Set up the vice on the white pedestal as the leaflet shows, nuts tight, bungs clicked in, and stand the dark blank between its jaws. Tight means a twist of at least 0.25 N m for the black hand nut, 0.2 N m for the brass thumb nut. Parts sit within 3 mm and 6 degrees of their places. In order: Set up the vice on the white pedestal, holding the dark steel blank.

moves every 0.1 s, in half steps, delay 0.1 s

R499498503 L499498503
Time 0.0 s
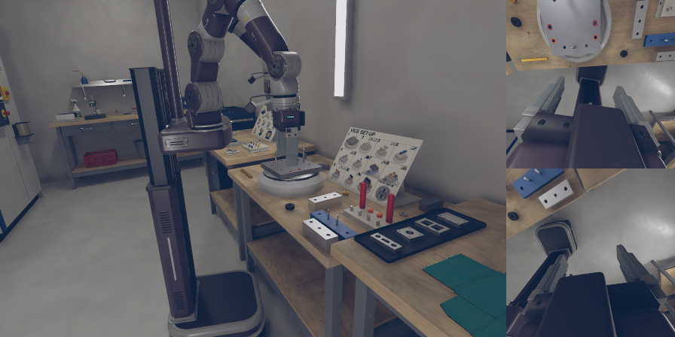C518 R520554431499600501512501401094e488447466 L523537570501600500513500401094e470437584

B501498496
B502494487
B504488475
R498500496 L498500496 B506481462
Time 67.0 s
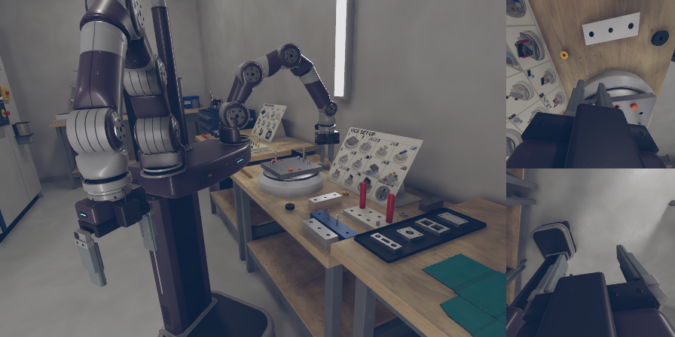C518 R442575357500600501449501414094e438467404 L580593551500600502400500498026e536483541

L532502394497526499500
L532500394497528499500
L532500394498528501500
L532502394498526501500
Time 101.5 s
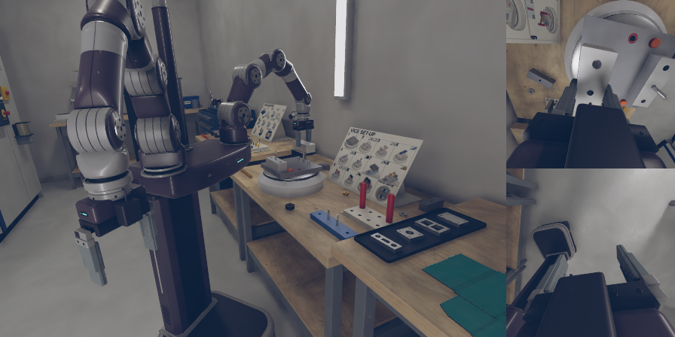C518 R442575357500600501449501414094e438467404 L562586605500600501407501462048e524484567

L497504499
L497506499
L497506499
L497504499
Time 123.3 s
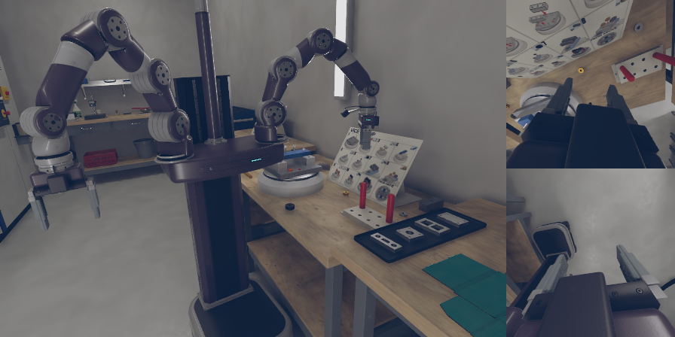C518 R390575403500600501410501457094e413467444 L617576538500600501476501403066e565473528

B500506483
hold
hold
hold
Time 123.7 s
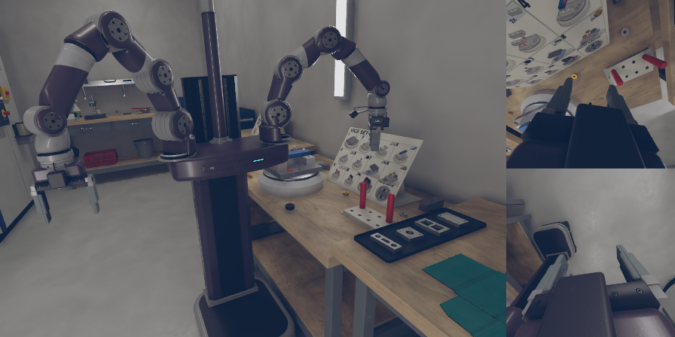C518 R387575409500600501407501463094e412467449 L621575530500600501470501404066e568473524

hold
hold
L509514485500502500478
L519532468
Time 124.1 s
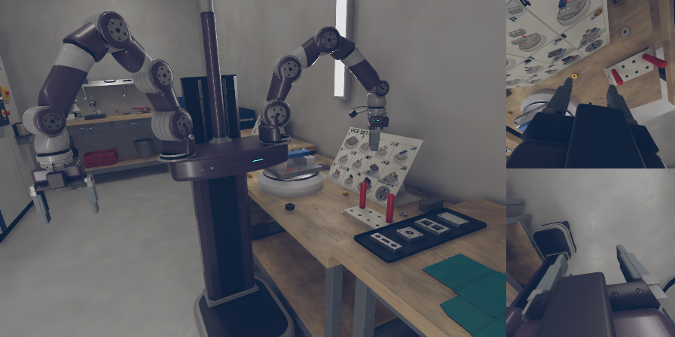C518 R386575409500600501407501462094e412467449 L621575530500600501471501404066e568473524

L530550451500504500500
L536562440500506500500
L537568433499506498500
L539568432499506498500
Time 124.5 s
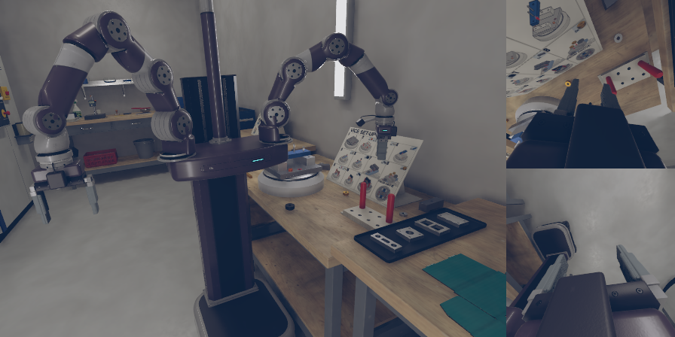C518 R386575409500600501407501462094e412467449 L626585521499600501468501405044e576481519

L539566432499506498500
L540568434499506498500
L536568440497506499500
L529568449497506499500
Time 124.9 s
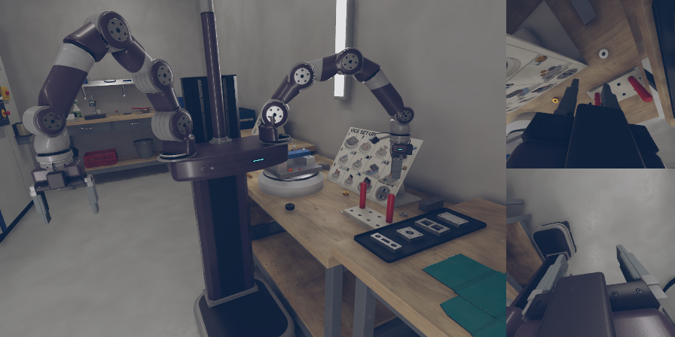C518 R387575409500600501407501462094e412467449 L635600506499600501464501407044e586494511

L520566466
L511564480498500496500
L503564492
L499564498
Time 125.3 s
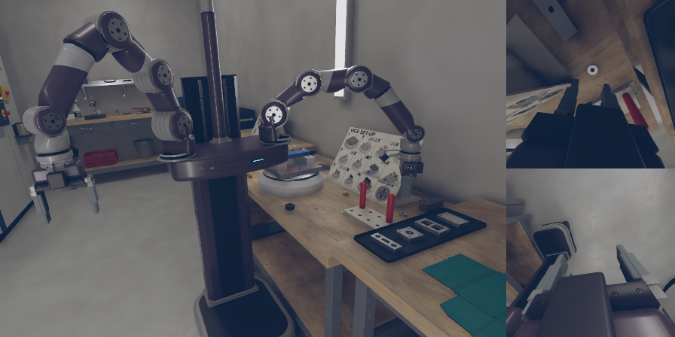C518 R387575409500600501407501462094e412467449 L640615498499600501461500408044e592508506

L500556500
L501546502
L499526503
hold
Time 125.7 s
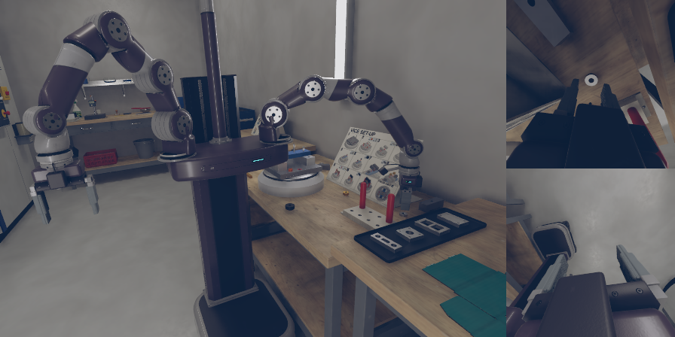C518 R387575409500600501407501462094e412467449 L640627497500600500462500408044e595518505

hold
hold
hold
L497510499
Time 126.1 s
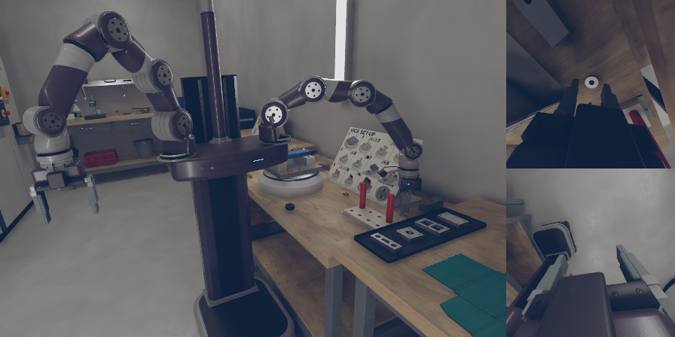C518 R387575409500600501407501462094e412467449 L640628498500600500462500408044e595519505

L498522496500502500500
L498524496
L497518499
L498512501
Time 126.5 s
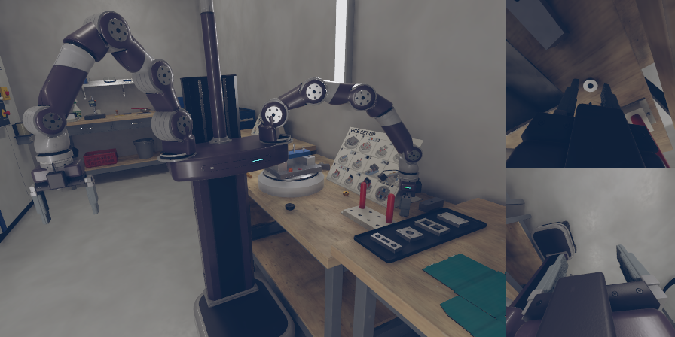C518 R387575409500600501407501462094e412467449 L640632497500600500461500408044e595522505

L498508501
hold
hold
L499498503500500500460
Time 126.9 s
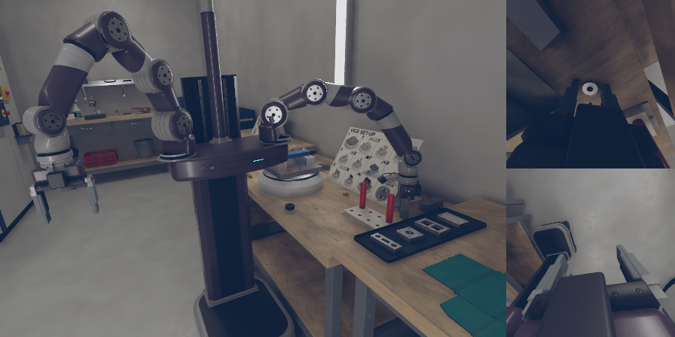C518 R387575409500600501407501462094e412467449 L640634497500600500461500408044e596524505

L499498503500500500460
L500498500500500500464
hold
hold
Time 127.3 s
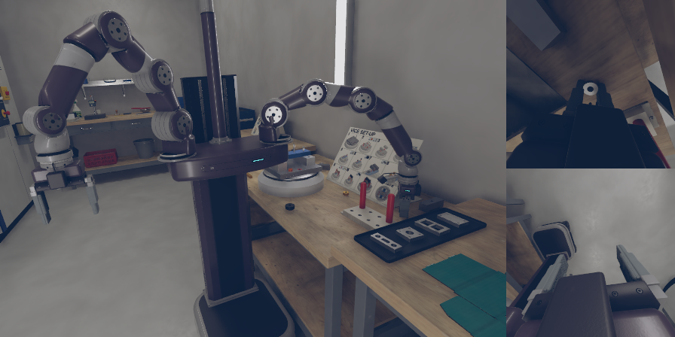C518 R387575409500600501407501462094e412467449 L640634497500600500461500408027e596524505

hold
L496472502
L496446500
L489422494
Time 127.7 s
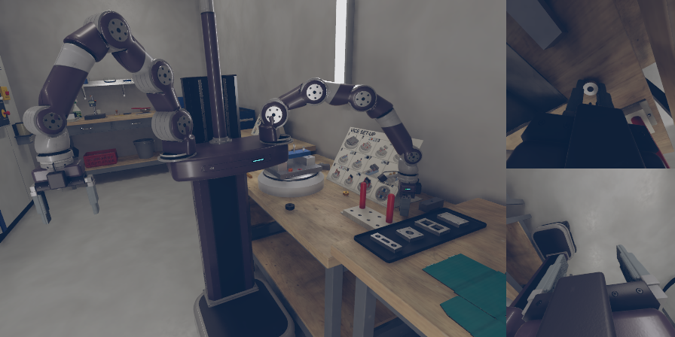C518 R387575409500600501407501462094e412467449 L640631497500600500461500408027e595523505

L480410489500502500500
L476400484500504500500
L475400482499504503500
L479418485
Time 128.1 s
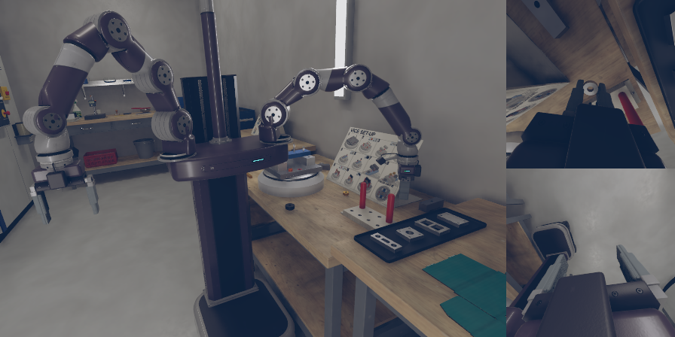C518 R387575409500600501407501462094e412467449 L636612494501600500459501409027e590506504

L483440490501502502500
L491468495
hold
hold
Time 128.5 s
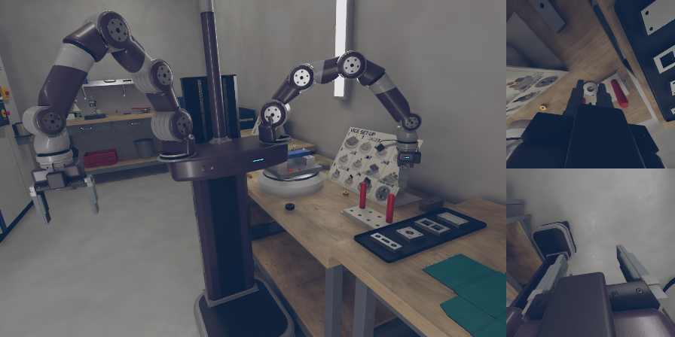C518 R386575409500600501407501462094e412467449 L633601492500600500458501409027e585496503

hold
hold
B496500500
B489500499
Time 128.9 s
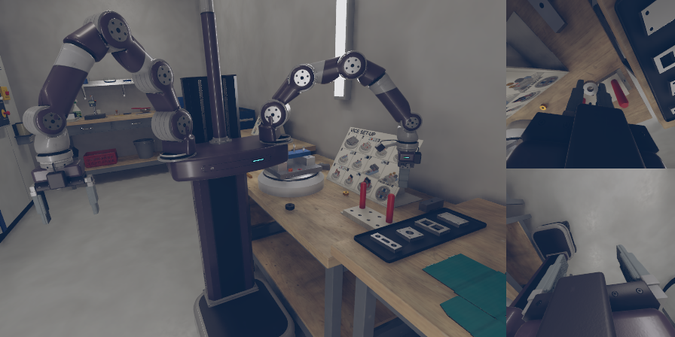C518 R387575409500600501407501462094e412467449 L634602492500600500458500409027e585496503

B480500499
B472500500
B464500500
B457500499
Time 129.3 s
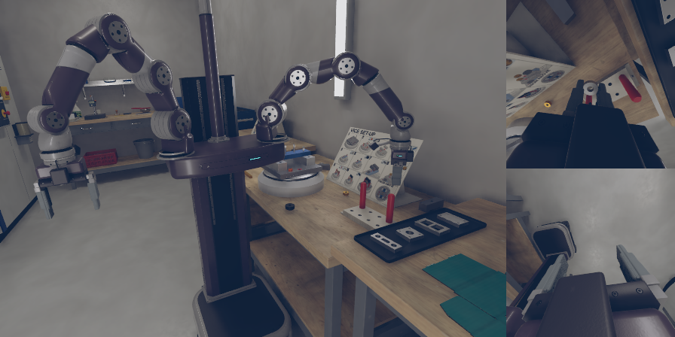C518 R383575418500600501407501463094e409467456 L630602500500600500458500409027e582495510

B451500499
L498498501 B445500499
B440500499
B435500499
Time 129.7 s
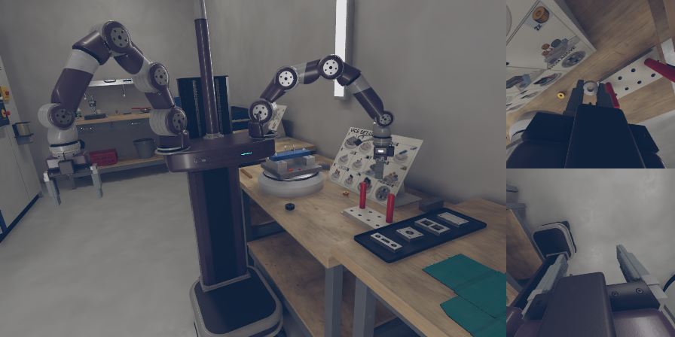C518 R374575438500600501407501463094e401467475 L622602520500600500458500409027e575496529

B432499500
B430499499
B428500499
B428500499
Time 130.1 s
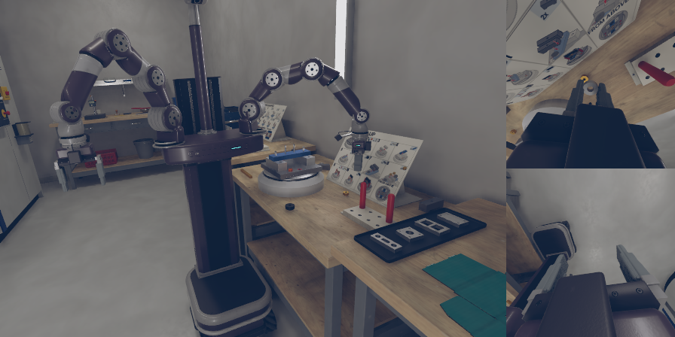C518 R363575466500600501407501463094e390467502 L610602547500600500457500410027e564496555

B429500499
B431500499
B432500499
B436500499
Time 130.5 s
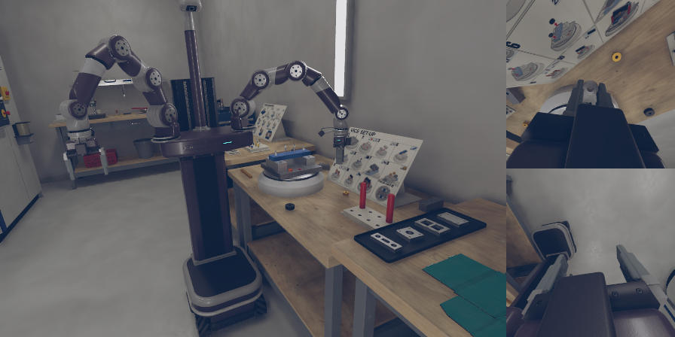C518 R351575494500600501407501463094e378467531 L599602575500600500457500410027e552496583

B441500499
B445500500
B451500500
B458500499
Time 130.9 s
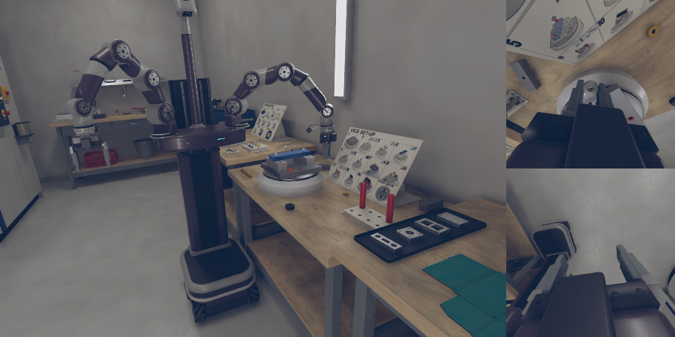C518 R342575518500600501407501463094e369467555 L590601598500600500457500410027e543496607

B465499499
B473499500
B481500500
B489500500
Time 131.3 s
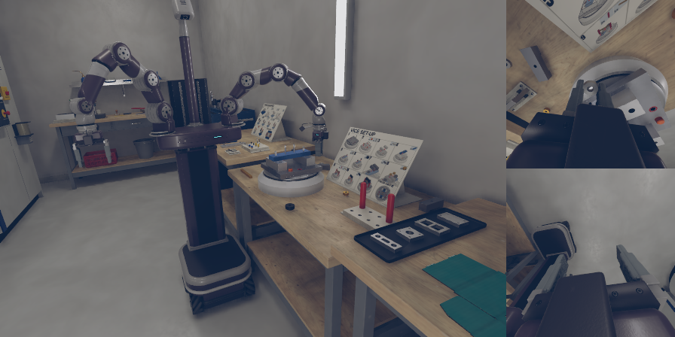C518 R336575531501600501407501464094e363467570 L584601611500600500457500410027e537496622

hold
hold
hold
hold
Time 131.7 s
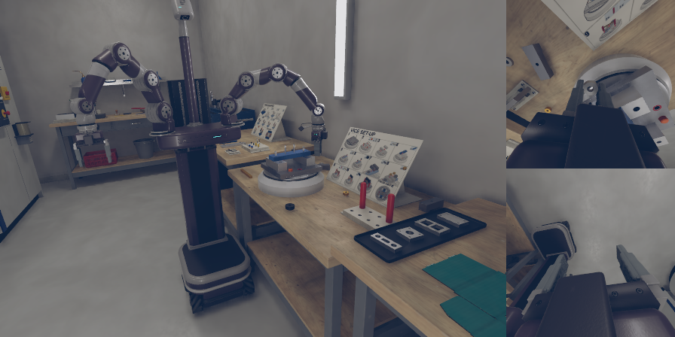C518 R336575532500600501407501464094e361467572 L584602612500600500457500410027e536496624

hold
L499478503
L498454501
L496430500
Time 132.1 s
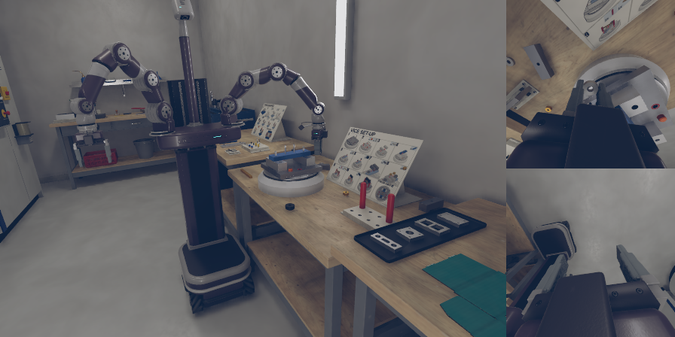C518 R336575533500600501407501464094e362467572 L584599612501600500457500410027e535495624

L488418498
L466428490501504502500
L442448481501508502500
L424474473500510500500
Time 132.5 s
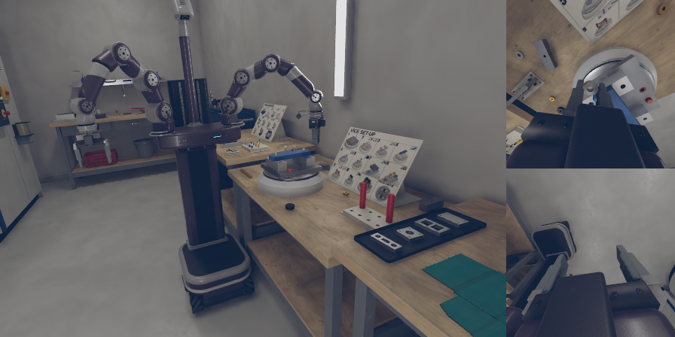C518 R336575533500600501407501464094e362467572 L579584611501600500455501411027e528484625

L419494471501508502500
L437508478499506503500
L460514486499506503500
L481512495
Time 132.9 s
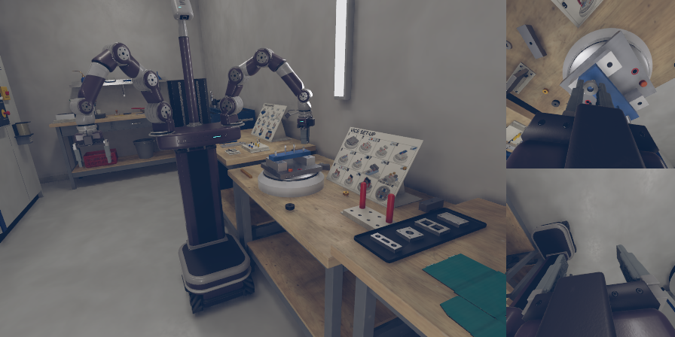C518 R336575532500600501407501464094e362467572 L565583605501600500450501413027e519477623

hold
hold
hold
hold
L498502501
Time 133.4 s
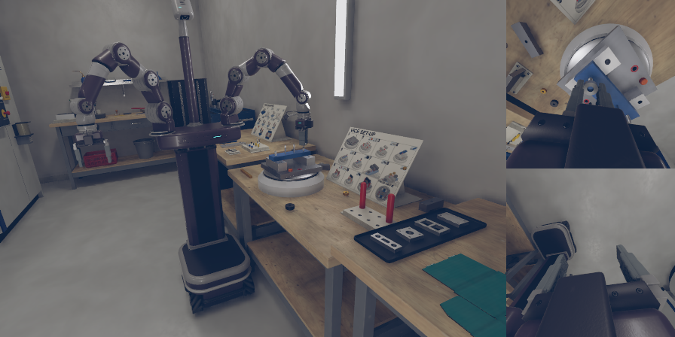C518 R336575532500600501407501464094e362467572 L563585605500600500449500414027e519477622

L499506503
L499510503
L499510503
L498508501499500498500
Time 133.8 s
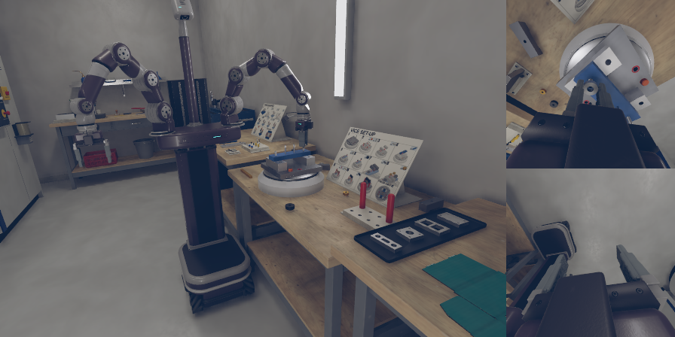C518 R336575532500600501407501464094e362467572 L563586605500600500449500414027e519478622

L498508501
L499508503
L501510502
L501510502
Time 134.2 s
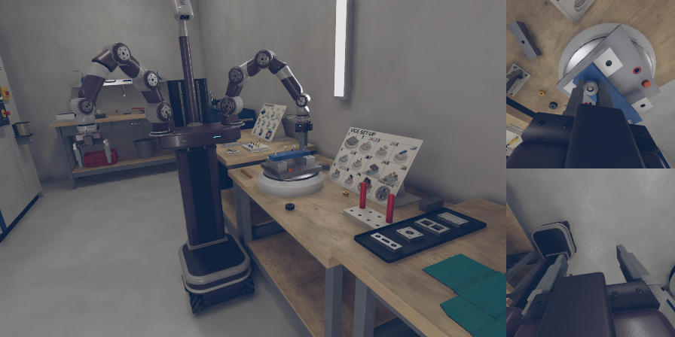C518 R336575532500600501407501464094e362467572 L563588605501600500449501414027e520479622

L498508501
L498508501
L499510503
L501510502
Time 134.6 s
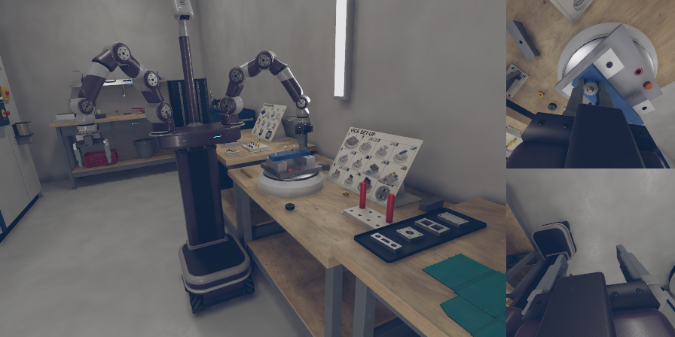C518 R336575532500600501407501464094e362467572 L563591605501600500449501414027e521481621

L501508502
hold
hold
L501498502
hold
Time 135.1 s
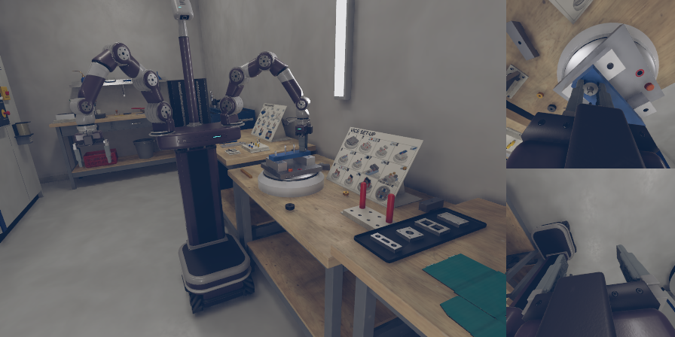C518 R336575532500600501407501464094e362467572 L563592605501600500449500414027e522482621

hold
L498498501
L498498501500500500510
hold
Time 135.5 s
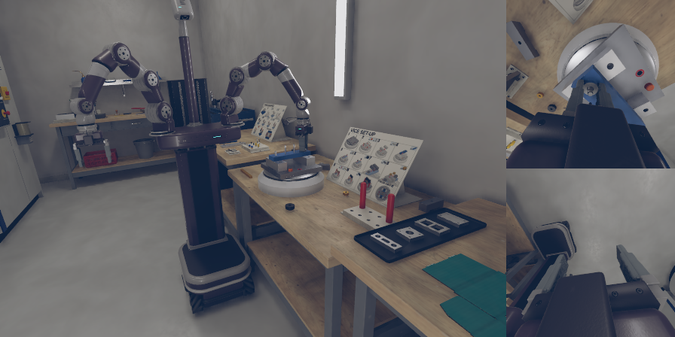C518 R336575532500600501407501464094e362467572 L563592605501600500449500414027e522481621

hold
hold
L500478504
L504456509500498500500
L516448534500492500500
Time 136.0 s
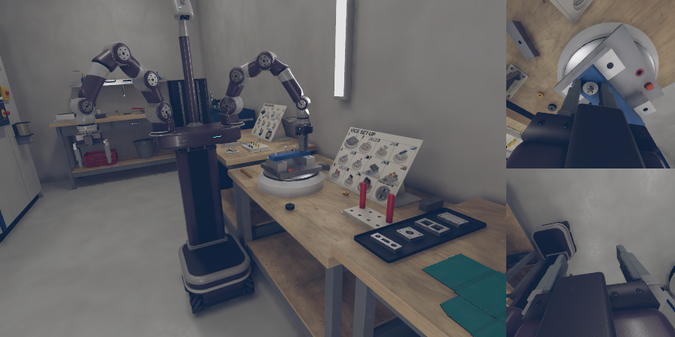C518 R336575532500600501407501464094e362467572 L563590605501600500449500414037e521480621

L531456561500484500500
L544478581498478501500
L551500592500474500507
L551522593501474502500
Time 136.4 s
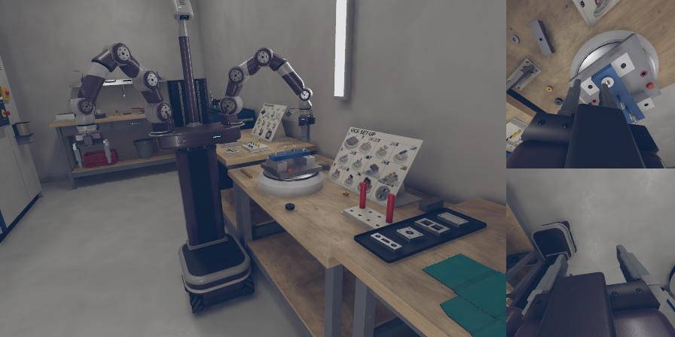C518 R336575532501600501407501464094e361467572 L570582616501600499459500409037e521477629

L549538588500476500500
L544556581502478499500
L539570575502480499500
L538576571501482497500
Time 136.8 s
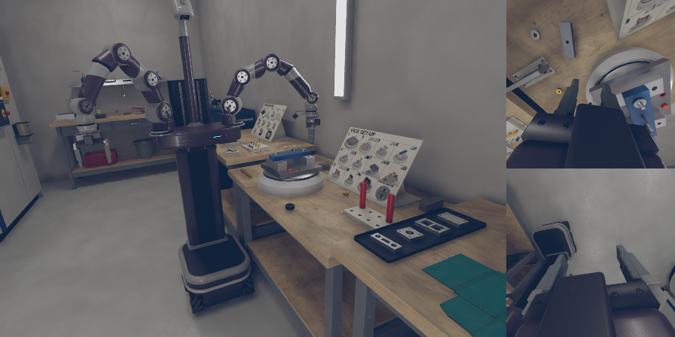C518 R336575533501600501407501464094e361467572 L580589635500600499475499403044e530484638

L537578569501484497500
L537576569501482497500
L538572571502480499500
L539570575502480499500
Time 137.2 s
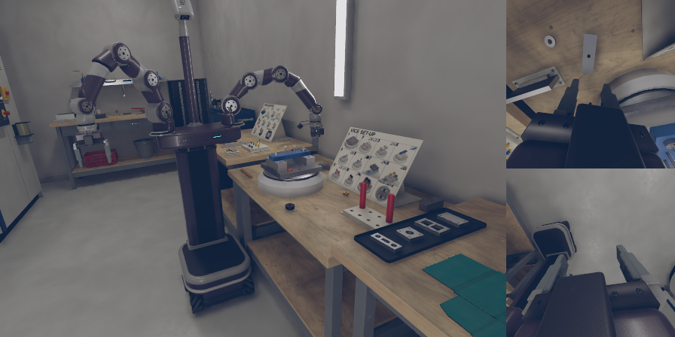C518 R336575533501600501407501464094e361467572 L588605649500600499488499401044e540499646

L541568578501478497500
L543564578501478497500
L541560574501480497500
L531550561501484497500
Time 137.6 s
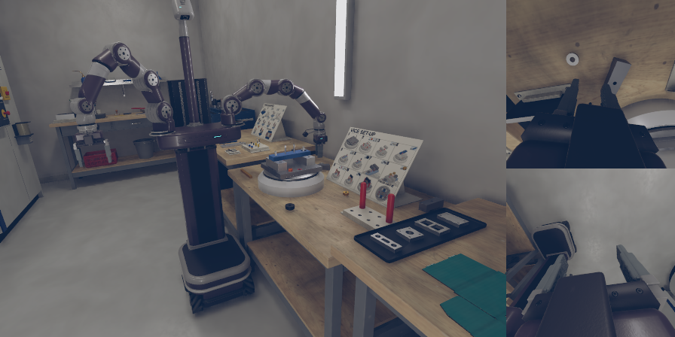C518 R336575533500600501407501464094e361467572 L597620665500600499504499400044e546517655

L522536543501488497500
L511520521
hold
hold
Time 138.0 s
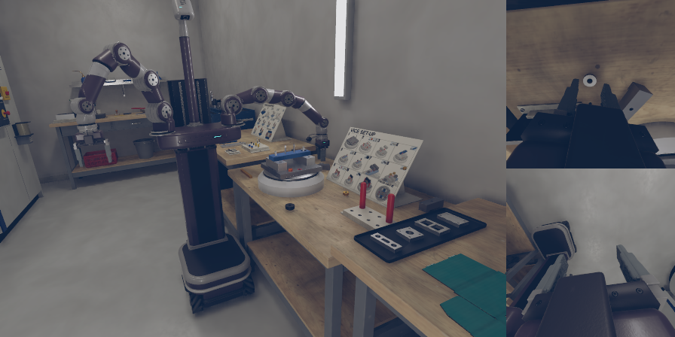C518 R336575533500600501407501464094e361467572 L603628675500600499513499401044e548531661

hold
L501512502502500499500
L501524502
L500526500502500499500
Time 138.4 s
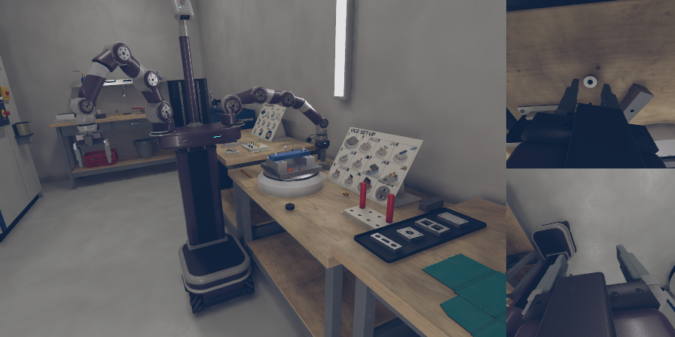C518 R336575533500600501407501464094e362467572 L603629675501600500513500401044e548532660

L500520500
L498514501
L498506501
L500502500
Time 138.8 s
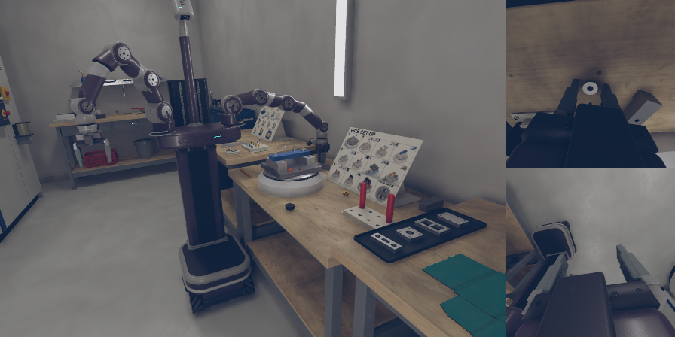C518 R336575533500600501407501464094e362467572 L603634675501600501513501401044e548537660

hold
hold
L498498501500500500460
L498498501500500500460
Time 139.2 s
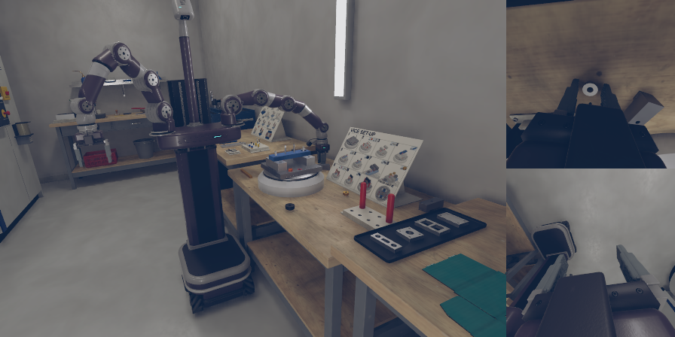C518 R336575533500600501407501464094e362467572 L603634675501600501513501401044e548537660

L498498501500500500460
L498498501500500500490
L497498499500500500490
L499496498499500498490
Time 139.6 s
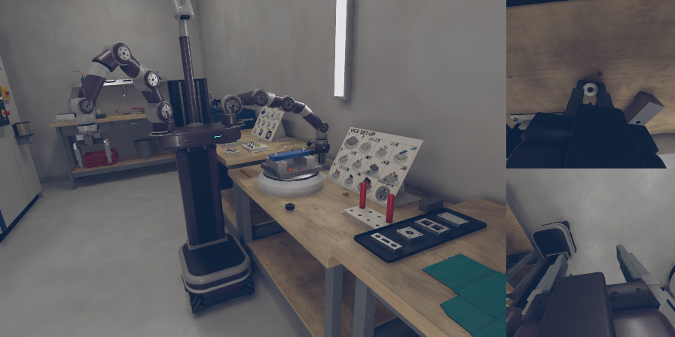C518 R336575533500600501407501464094e362467572 L603635675500600501513501401026e548537660

hold
L498498501500500500500
hold
hold
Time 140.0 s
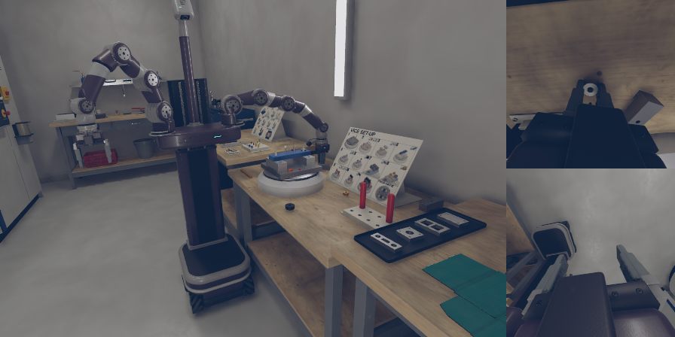C518 R336575533500600501407501464094e362467572 L603635675501600501513500401026e548537660

hold
L497472497
L492446492500502500500
L478432479500506500500
L465430462500512500500
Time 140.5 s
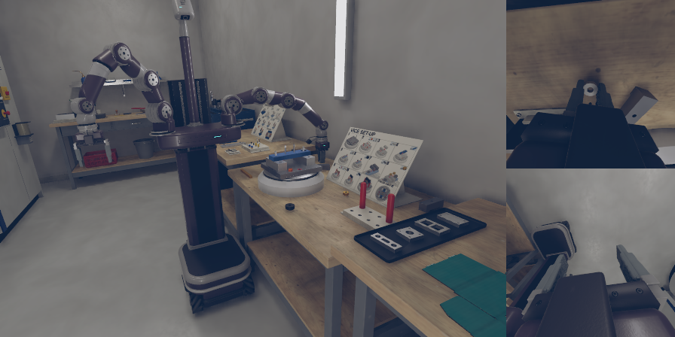C518 R336575533500600501407500464094e362467572 L603629675501600501512501401026e548531660

L449432445501518502500
L438438433499522503500
L432442429499522503500
L431442427499522503500
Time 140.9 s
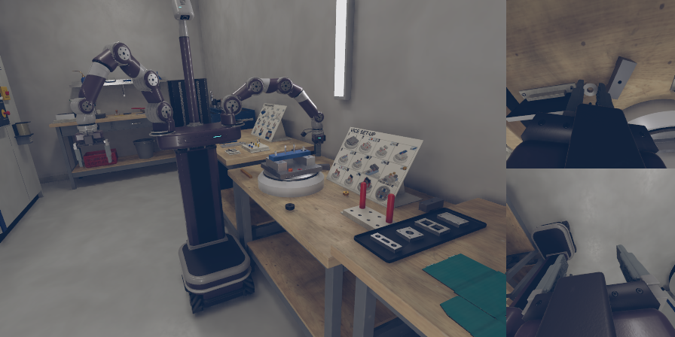C518 R336575533500600501407500464094e362467572 L593616664502600501500501400026e544510654

L431444427499522503500
L431446427499524503500
L431446427499524503500
L433446426499522503500
